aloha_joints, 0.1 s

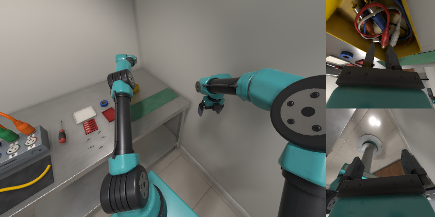R joints -43 48 91 -17 57 5, 551 158 150, 0 0 -100, 77 -64 0, 94. L joints 45 52 38 -15 91 -3, 471 841 73, -19 -17 -97, 65 -76 1, 29. Camera 31 53 650, 53 46 -72, 65 -76 0
[0.792, 0.902, 0.660, -0.255, 1.592, -0.059, 0.30, -0.756, 0.838, 1.583, -0.303, 0.988, 0.085, 1.00]

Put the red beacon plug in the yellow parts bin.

[0.785, 0.784, 0.797, -0.254, 1.523, -0.035, 0.72, -0.756, 0.838, 1.583, -0.303, 0.988, 0.085, 1.00]
